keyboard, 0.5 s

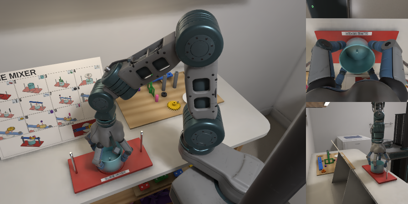R -110 666 473, -1 100 0, -94 -1 35, 90, tips 0 -54 157, 54 0 157, 0 55 157, -54 0 157. Base. Camera 736, 4 66 75, 100 -6 0

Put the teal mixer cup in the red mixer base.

> z22 thumb 0 -24 2 index 30 0 3 middle 0 30 3 ring -31 0 4
